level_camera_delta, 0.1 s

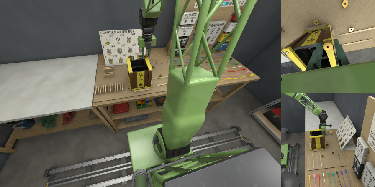R 41 408 643, 0 100 0, 98 0 22, 35. Camera 599, 0 81 59, 100 0 0

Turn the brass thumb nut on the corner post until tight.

R500500500500460500500
